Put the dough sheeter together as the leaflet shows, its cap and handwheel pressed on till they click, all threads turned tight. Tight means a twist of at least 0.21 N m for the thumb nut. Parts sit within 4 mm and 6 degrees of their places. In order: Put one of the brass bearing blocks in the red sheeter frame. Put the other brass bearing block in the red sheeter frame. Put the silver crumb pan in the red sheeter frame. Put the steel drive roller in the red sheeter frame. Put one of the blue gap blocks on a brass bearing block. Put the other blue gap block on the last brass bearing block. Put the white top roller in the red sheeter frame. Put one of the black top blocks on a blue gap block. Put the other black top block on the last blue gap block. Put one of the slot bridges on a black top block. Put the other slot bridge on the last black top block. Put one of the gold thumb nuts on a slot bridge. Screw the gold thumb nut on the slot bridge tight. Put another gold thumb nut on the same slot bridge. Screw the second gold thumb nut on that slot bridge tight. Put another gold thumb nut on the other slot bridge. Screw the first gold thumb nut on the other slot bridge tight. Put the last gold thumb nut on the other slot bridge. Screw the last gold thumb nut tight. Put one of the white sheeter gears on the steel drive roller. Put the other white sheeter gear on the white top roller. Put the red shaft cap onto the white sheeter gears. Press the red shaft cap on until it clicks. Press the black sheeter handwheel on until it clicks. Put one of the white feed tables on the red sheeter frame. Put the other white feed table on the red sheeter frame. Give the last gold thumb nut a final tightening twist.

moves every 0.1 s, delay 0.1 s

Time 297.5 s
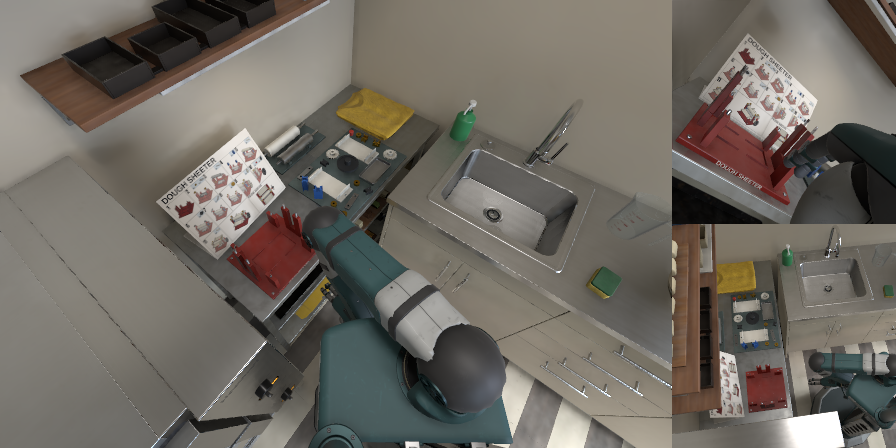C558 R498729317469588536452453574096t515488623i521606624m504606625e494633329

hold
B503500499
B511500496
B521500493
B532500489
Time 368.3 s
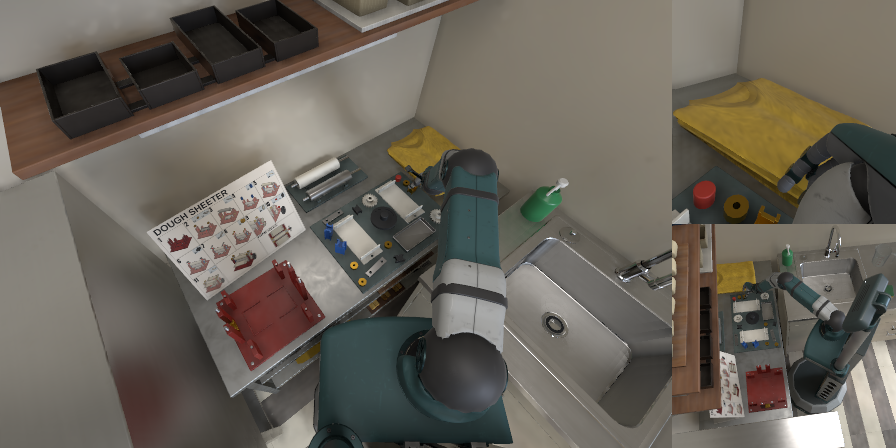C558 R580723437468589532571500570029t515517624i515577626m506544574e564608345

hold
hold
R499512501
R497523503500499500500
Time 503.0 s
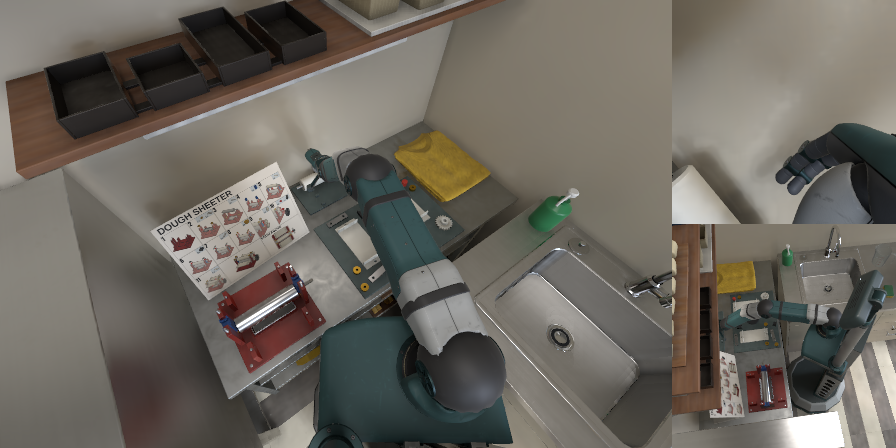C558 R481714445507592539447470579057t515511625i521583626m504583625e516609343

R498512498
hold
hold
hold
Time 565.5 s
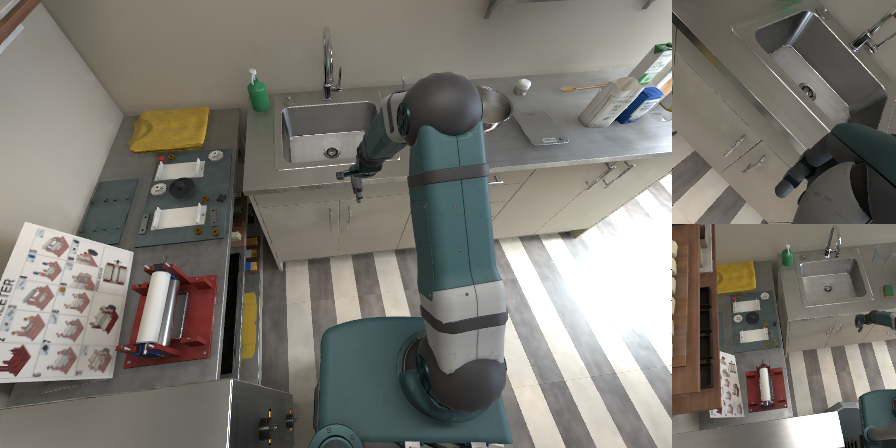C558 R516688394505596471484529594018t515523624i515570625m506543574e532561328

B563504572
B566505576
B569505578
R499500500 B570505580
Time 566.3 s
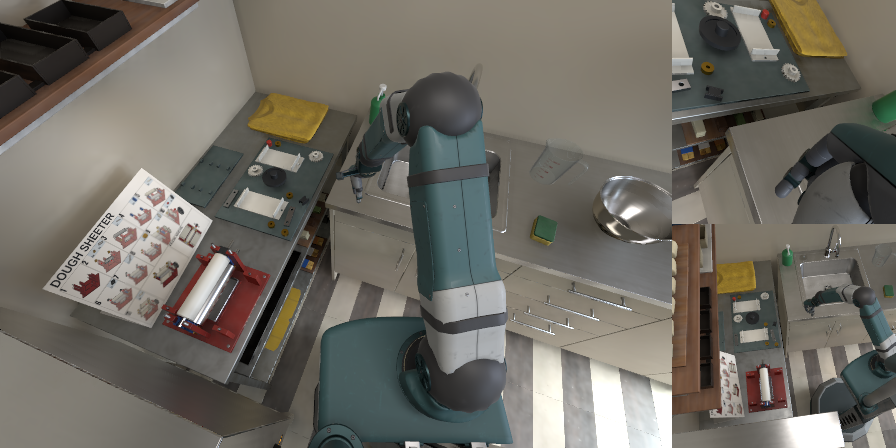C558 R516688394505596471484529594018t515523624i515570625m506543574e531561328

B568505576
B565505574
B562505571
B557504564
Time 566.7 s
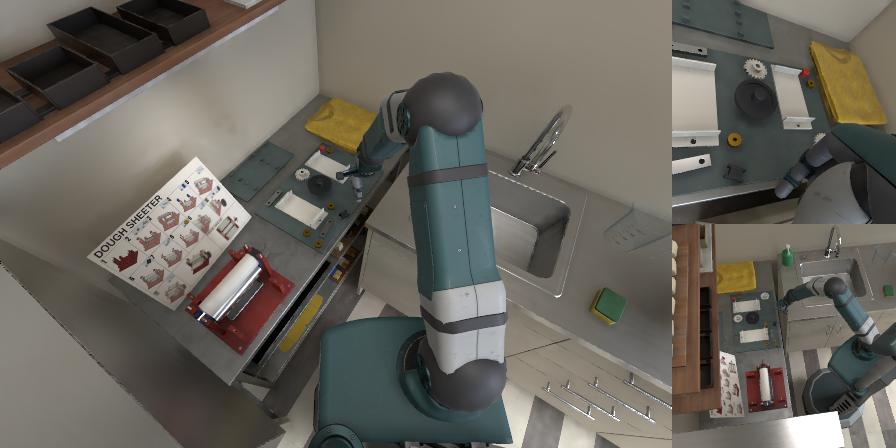C558 R516688394505596471484529594018t515523624i515570625m506543574e532561327

B552504558
B547503553
B541503545
B535502537
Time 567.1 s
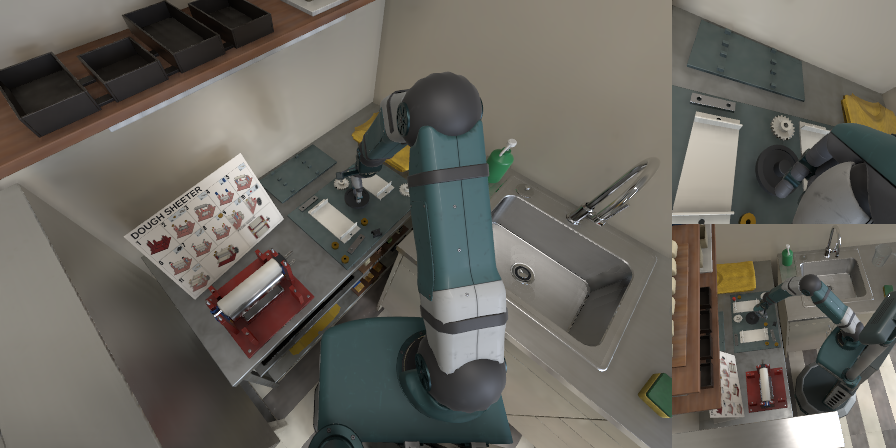C558 R516688394505596471484529594018t515523624i515570625m506543574e532561327

R501499499 B529502530
B521502521
B514501513
R501499498 B507501505
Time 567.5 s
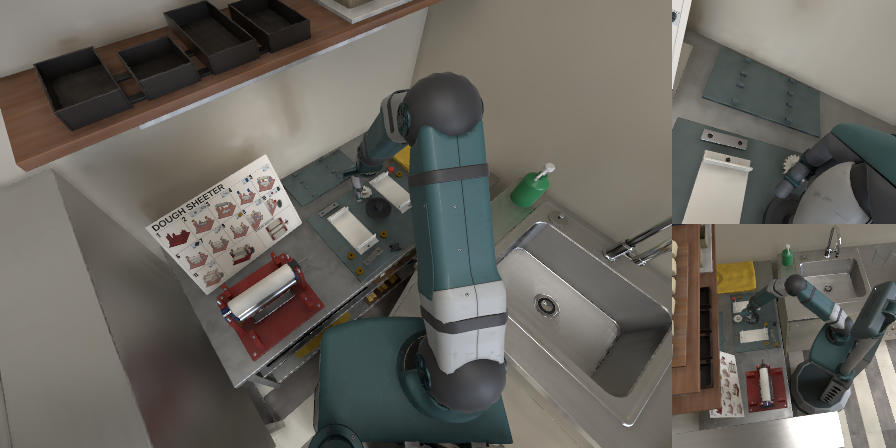C558 R517688394505596471484529594018t515523624i515570625m506543574e532561327

hold
hold
hold
hold
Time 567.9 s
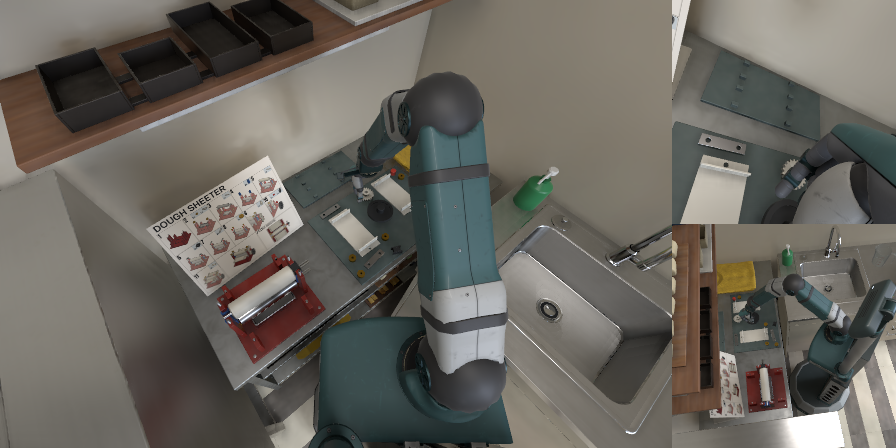C558 R517688394505596471484529594018t515523624i515570625m506543574e532561328

hold
hold
hold
hold
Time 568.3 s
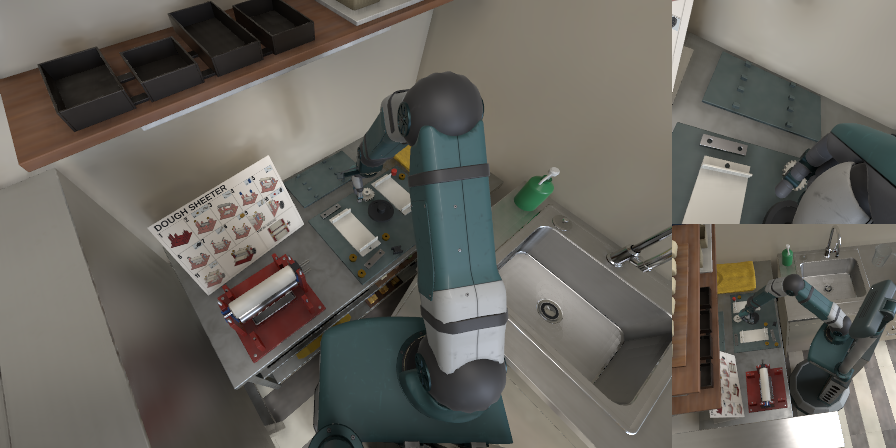C558 R517688394505596471484529594018t515523624i515570625m506543574e532561327

hold
R515513491504498499500 B500500500
R529527482508497498500
R535532478509497497500
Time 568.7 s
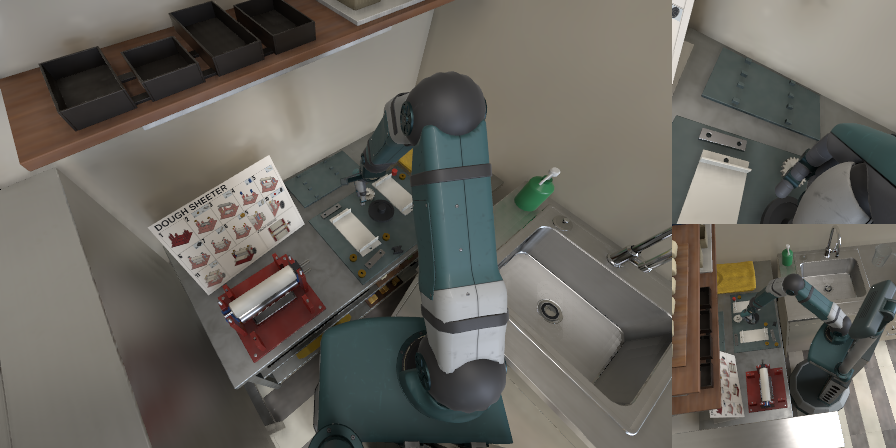C558 R521692392507597475482525595018t515523624i515570625m506543574e533561328

R535532478509496496500
R534532477509496495500
R533532476509497495500
R532533475509497495500
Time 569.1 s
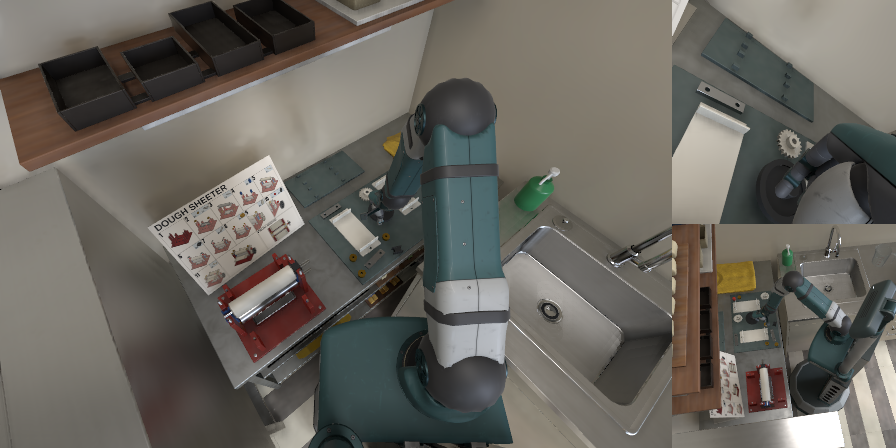C558 R536706383513599489479513597018t515523624i515570625m506543574e539565332

R531534474509497494500
R530534474509498493500
R528531476509498493500
R518519485506499495500
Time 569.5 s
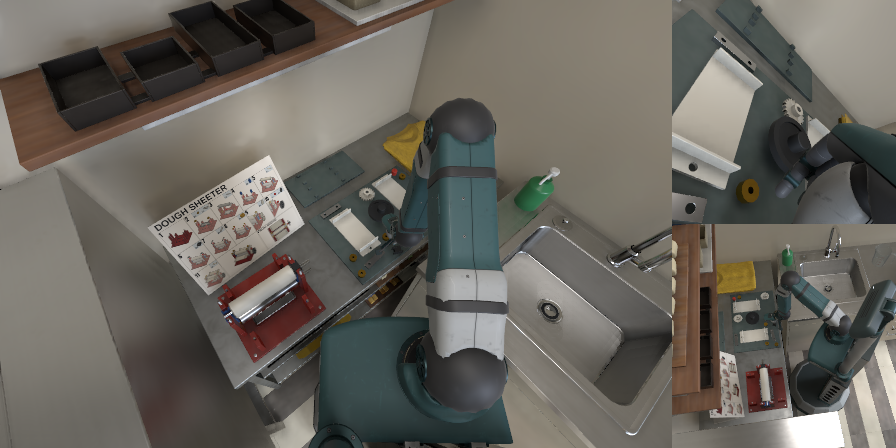C558 R549720372523597503476503597018t515523624i515570625m506543574e547577339

R507506494
hold
hold
R502512501
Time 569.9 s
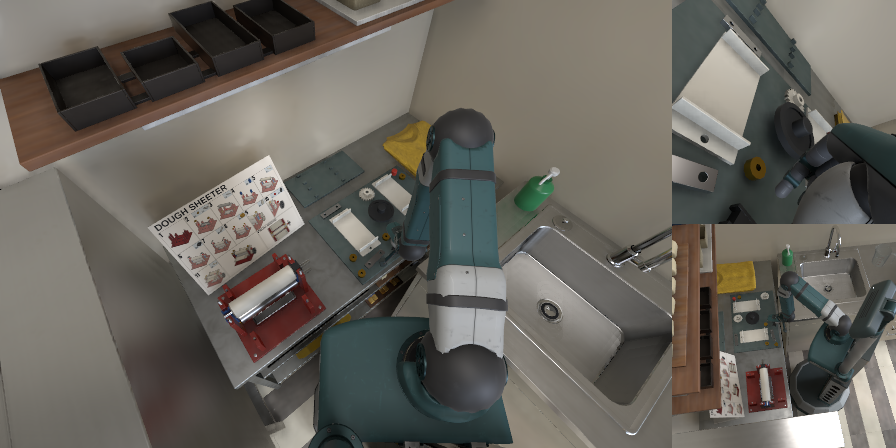C558 R552723369525596507475500597018t515523624i515570625m506543574e550583341

R504524501
R504526501500501500500
R503521501
R502516501
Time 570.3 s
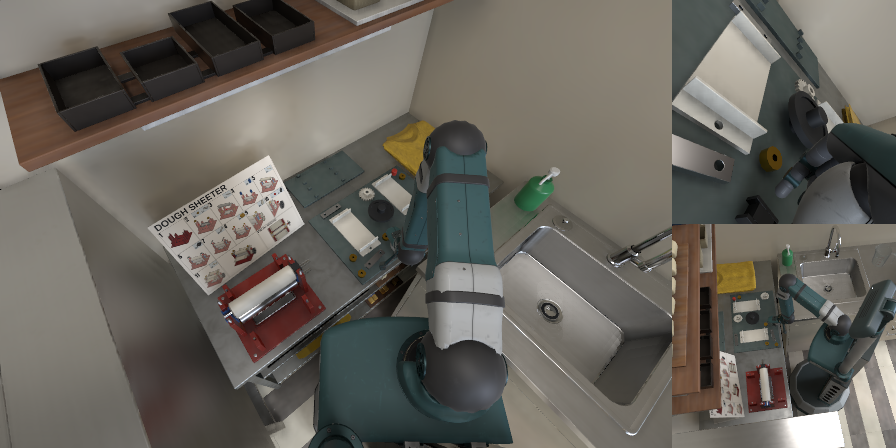C558 R553732370526596506476500597018t515523624i515570625m506543574e551591344

R501511500
hold
R500501500
hold
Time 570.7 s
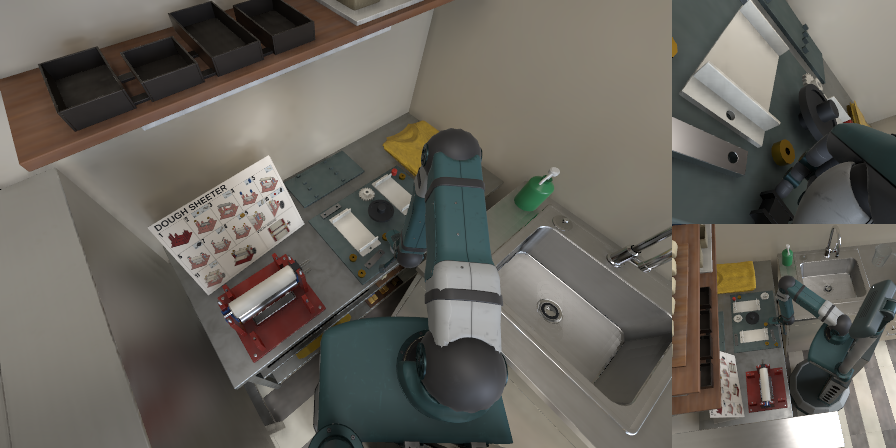C558 R554736370526596506476500597018t515523624i515570625m506543574e551596345

Rt500504500i500496500
hold
Rt500504500i500495500
Rt500504500i500495500
Rt500504500i500495500
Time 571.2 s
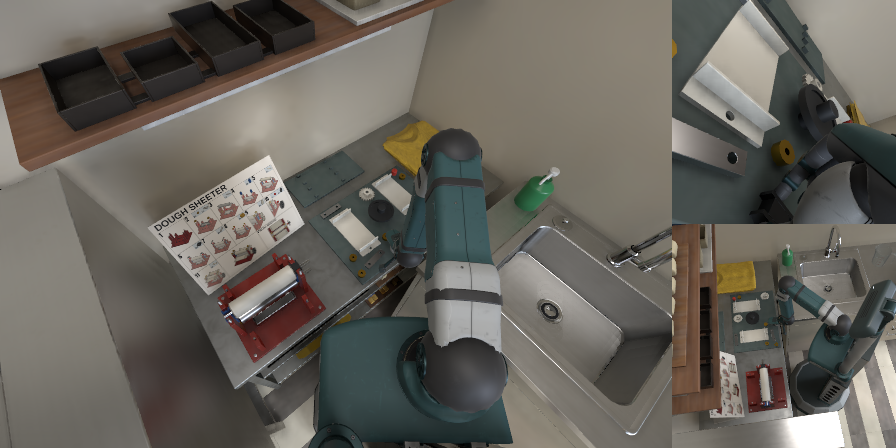C558 R554736370526596506476500597012t515528624i516566625m506543574e551596345

Rt500499500i500499500
Rt500503499i500496499m500500499
Rt500506498i500494498m500500497
Rt500507498
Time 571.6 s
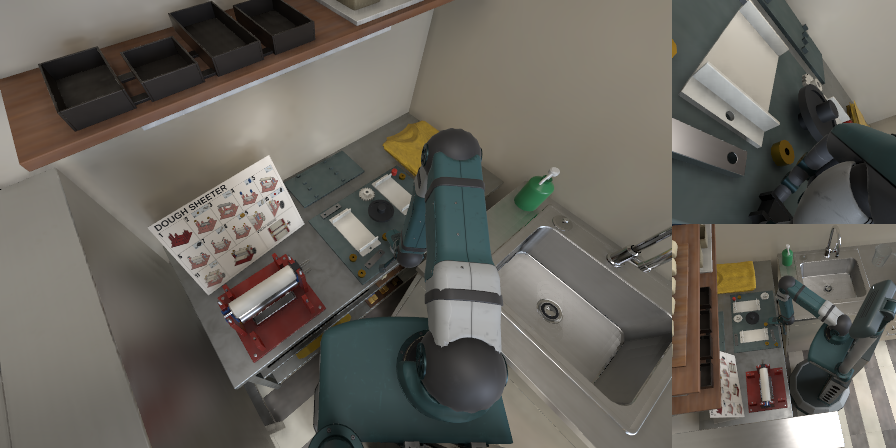C558 R554736370526596506476500597010t515528624i515564626m506543573e551596345

Rm500500497
Rm500500497
Ri501494499m500500497
Rm500500497
R500496500
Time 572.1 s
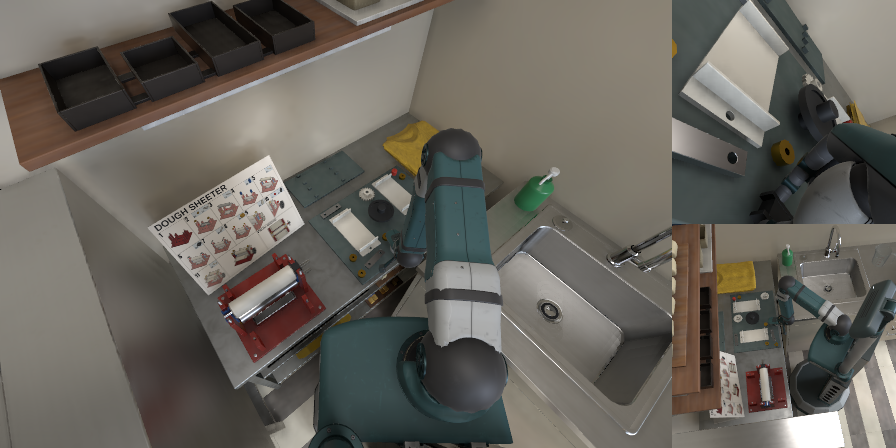C558 R554736370526596506476500597010t515529624i515564625m506543569e551596345

R501489500m500501498
R510488506500503500500
R527494517500506500500
R530503519499507500500
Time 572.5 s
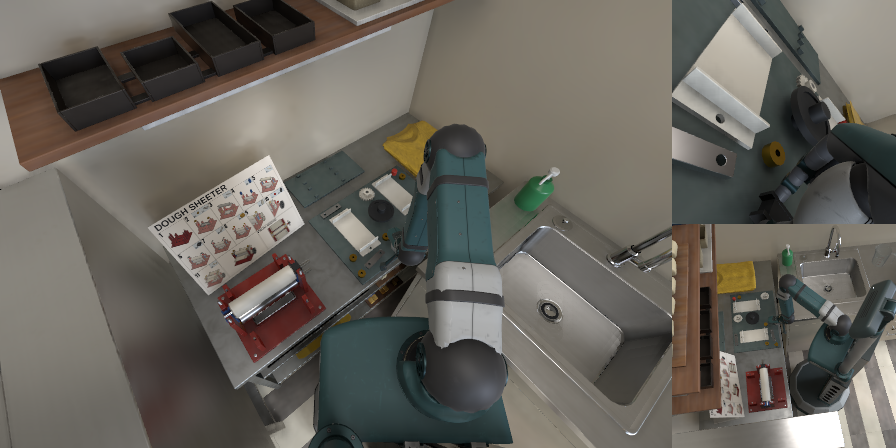C558 R556733371526596506478500597010t515529624i515564626m506544566e553593344

R519510511
R507510503
R501505500
R500501500501500500500
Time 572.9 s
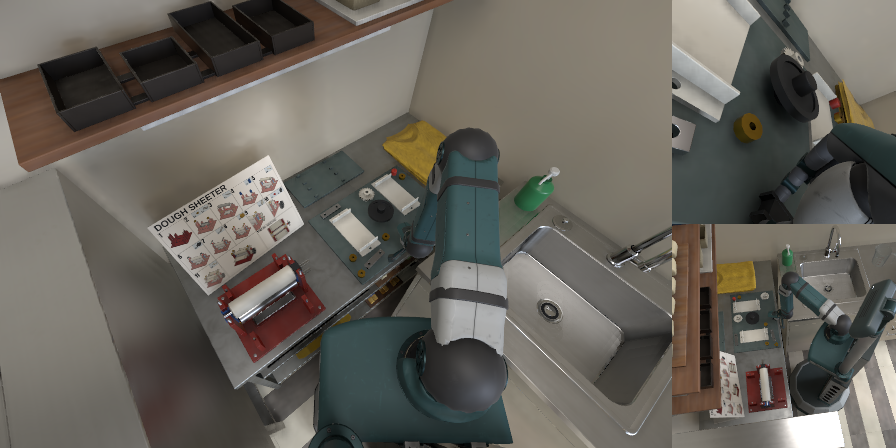C558 R564736376526596503484501599010t515529624i515564626m506544566e558595344

hold
hold
R500501499
R500501499500499499500
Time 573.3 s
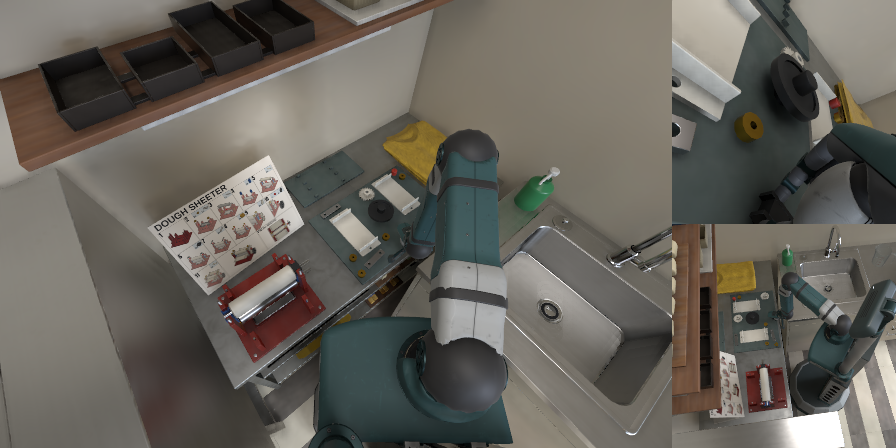C558 R564736376526596504484500599010t515529624i515564626m506544566e558596344

R499501499502493494500
R498501498503485488500
R497502498504482484500
R498502498506482484500
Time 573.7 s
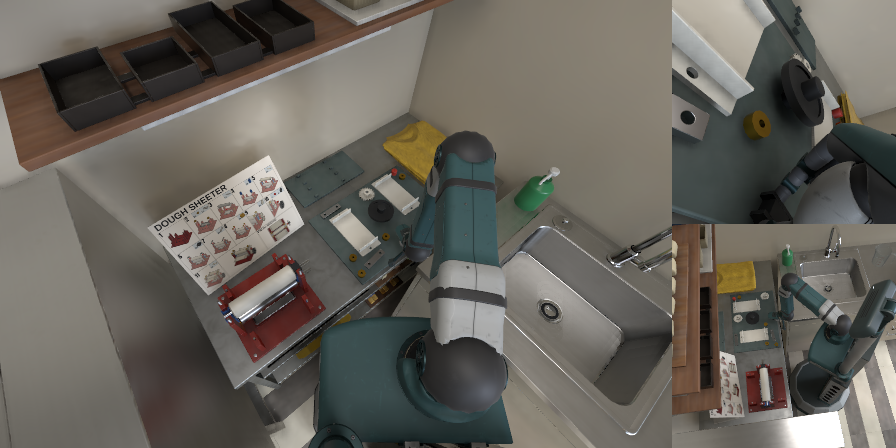C558 R564736376534594510473500596010t515529624i515564626m506544566e557598345

R498503497507484484500
R498503497509485483500
R499504497510486483500
R499504497511487483500
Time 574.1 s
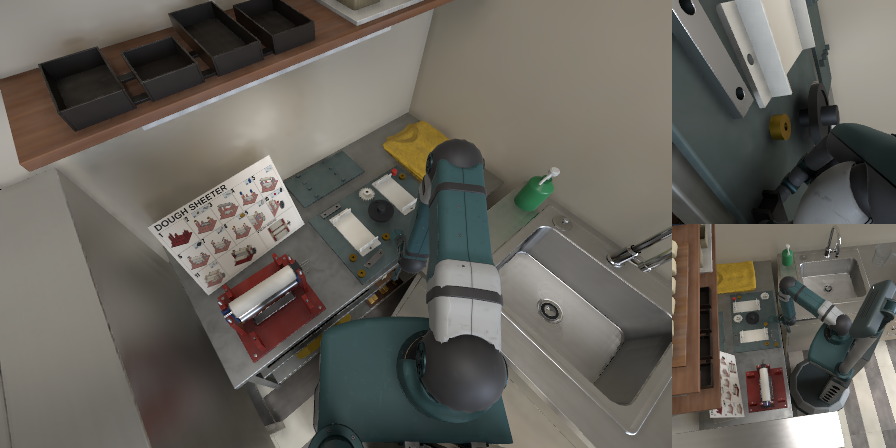C558 R563737376551581530450500587010t515529624i515564626m506544566e555604346

R499504497513489483500
R499505497514490483500
R499505497514491483500
R499504498514493484500
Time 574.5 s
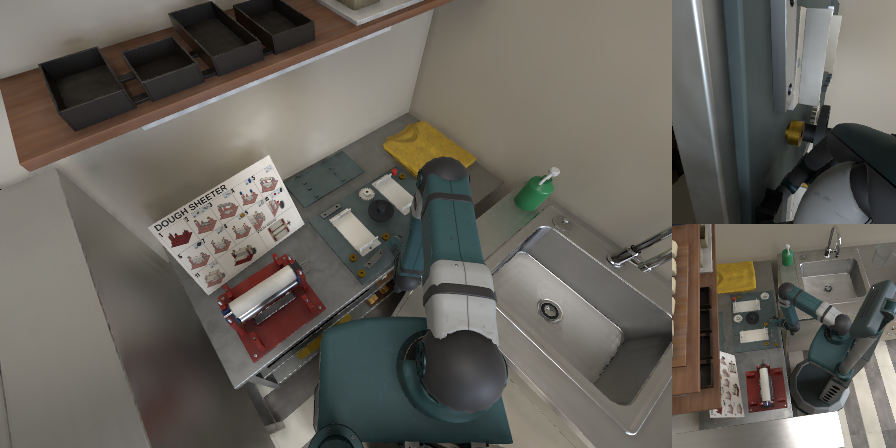C558 R563737375562558553436500576010t515529624i515564626m506544566e554617347

R500503498509496490500
hold
Rt502505499m500500499
hold
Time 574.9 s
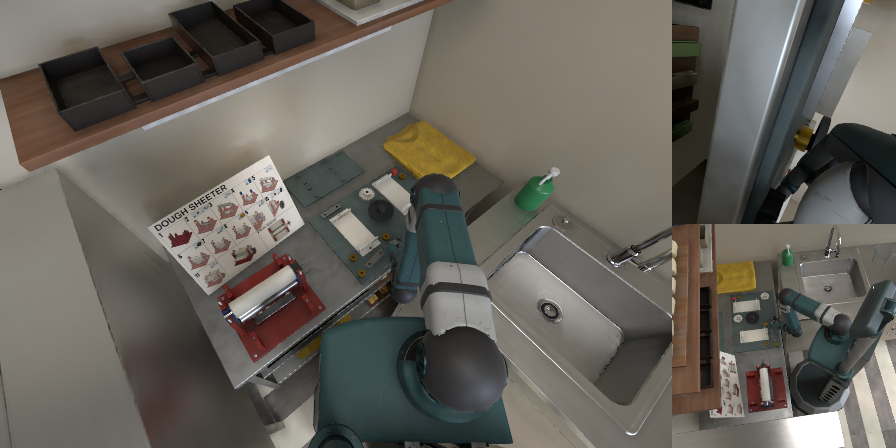C558 R563738375566541563431500572010t514529624i515564626m506544566e553627346

R500499500
R500493500
R501483500
R501466500
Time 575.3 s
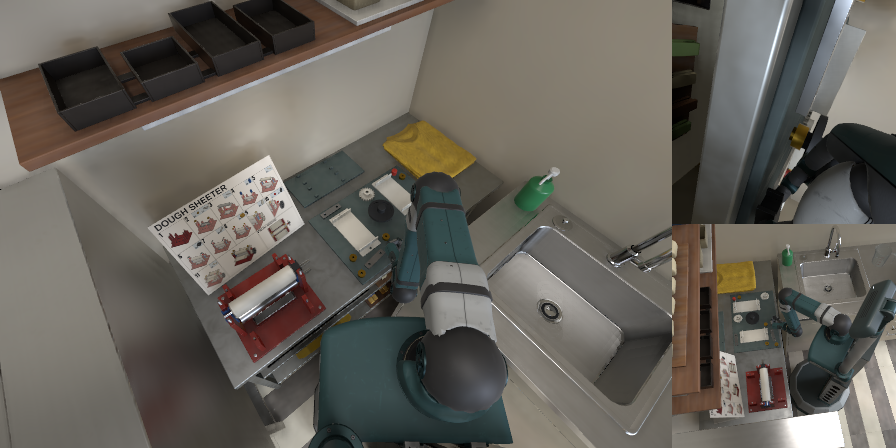C558 R563735375566541563431500572010t516529624i515564626m506544565e553626346

R500452500
R500446500
R500446500
R496446501500499500500
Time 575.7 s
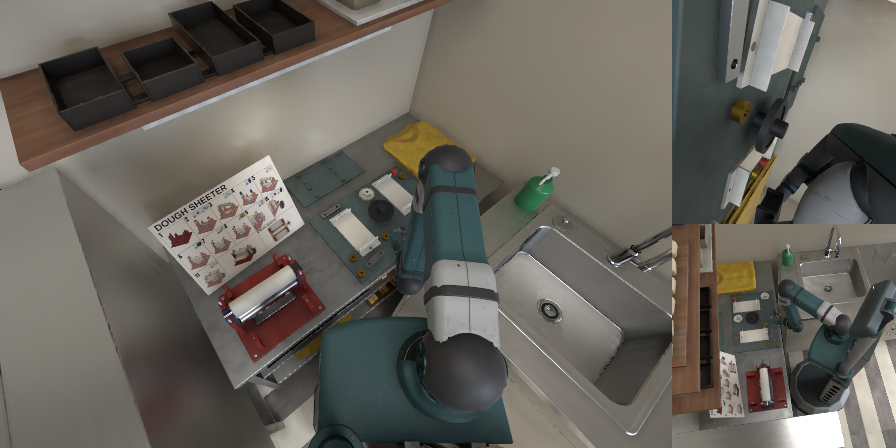C558 R563715375566541563431500572010t516529624i515563626m506544565e553607347

R490449501500497500500
R477456501501494499500
R465466502501491499500
R455479502501488499500
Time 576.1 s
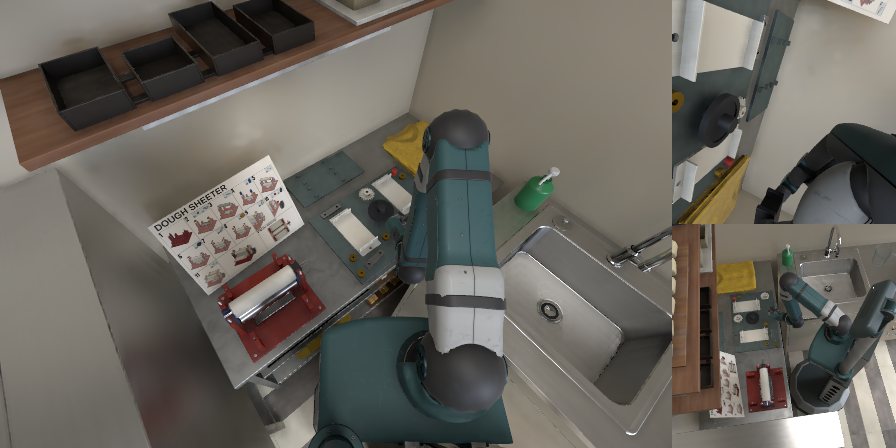C558 R555694375561541568426500567010t516529624i515563626m506544565e548584342

R450490502500487500500
R447497501500486500500t500505499
R446500499501486500500
R446500496501486500500
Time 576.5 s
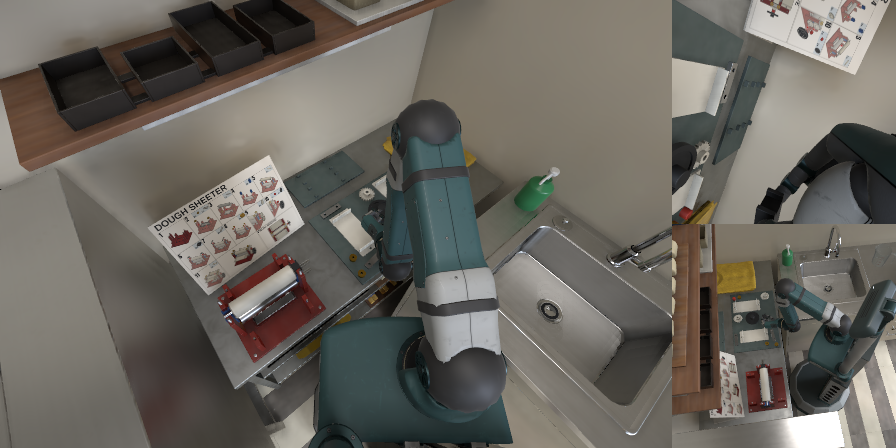C558 R534690376547540578414501551010t516529624i515563626m506544565e534578339

R446500493500486500500
R446500490500486500500
R446500488500486500500
R447500485500486500500
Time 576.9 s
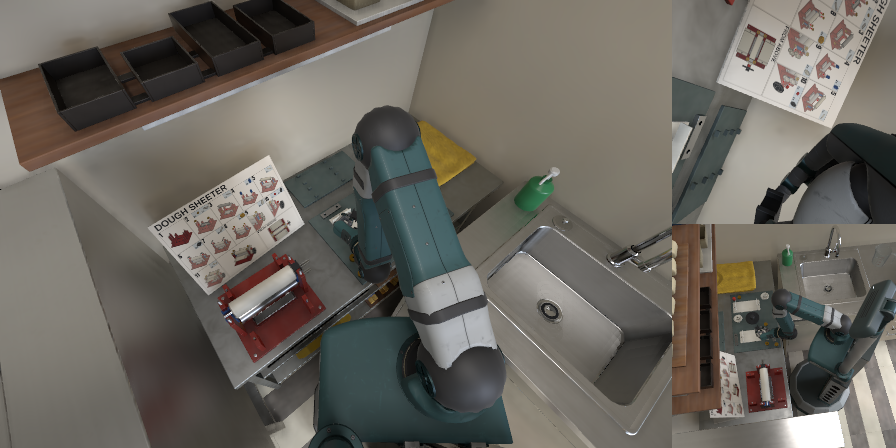C558 R510690373530540587406501533010t516529624i515563626m506544565e519578335

R449500482501486500500
R450500479501486500500
R450500477500486500500
R451500475500487500500
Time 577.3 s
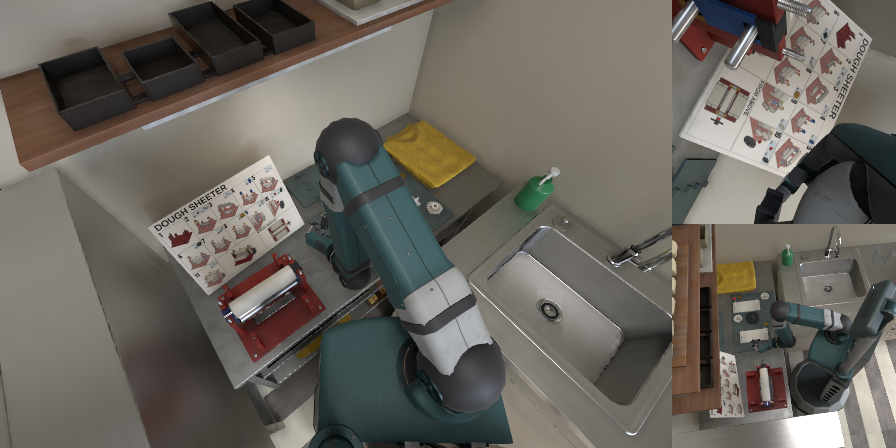C558 R488690366512539591401501513010t516529624i515563626m506544565e504578329

R453500472500487501500
R455500469500487501500
R456499467500486500500
R458500465500486500500
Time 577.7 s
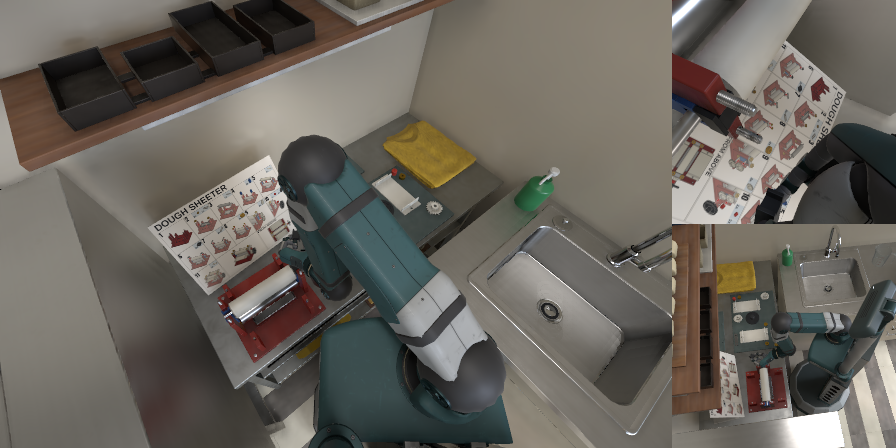C558 R467690354494539592400501493010t516529624i515563626m506544565e492578320

R459500463500487500500
R462500462500487500500
R463500459501486500500
R465500457501487500500
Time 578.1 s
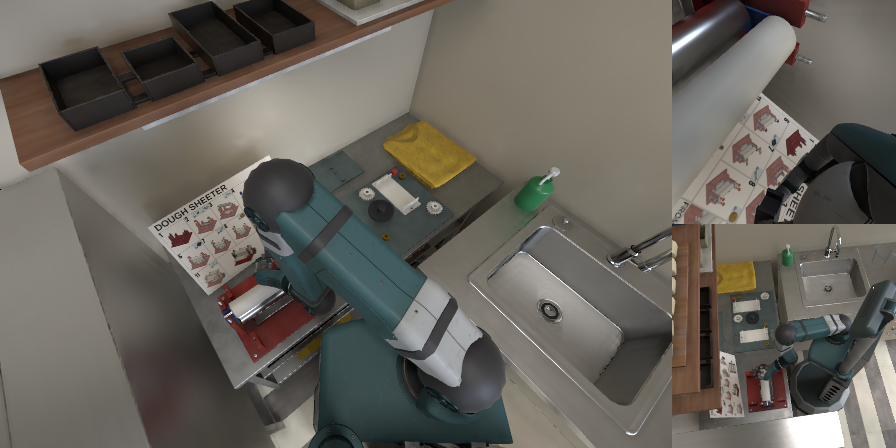C558 R450690338476538589404501473010t516529624i515563626m506544565e482578308

R467500456500487500500
R470500455500487500500
R471499454500487501500
R472500453500487501500
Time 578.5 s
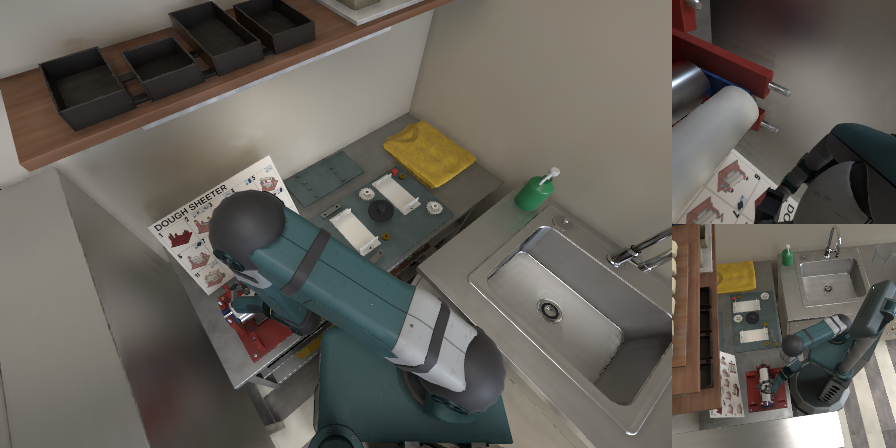C558 R435690319459538583411501455010t516529624i515563626m506544565e474578296

R473503455500488500500
R481516469500492500500t499505499i501494498
R491528484500496500500
R497522493500498500500
